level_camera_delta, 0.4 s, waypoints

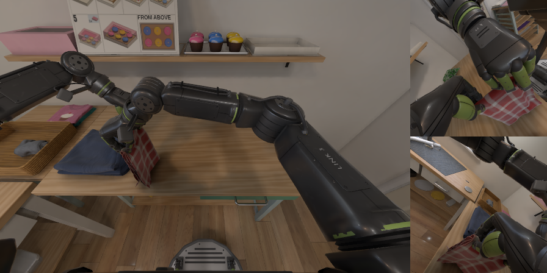R -252 336 268, -13 99 1, -99 -13 3, 0, tips 14 36 125, 22 51 125, 5 52 126, -13 49 123, -28 48 109. L -248 336 381, -1 100 0, -100 -1 3, 0, tips 14 -38 125, 21 -51 126, 2 -51 126, -12 -47 121, -28 -49 110. Base. Head 0 46. Camera 1428, 0 72 70, 100 0 0

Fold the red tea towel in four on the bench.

R497498499500500500499t505535483i497482491m500490495r500498499l500501500 L497498501500500500501t506464481i498520490m502511494r500500500l500500500
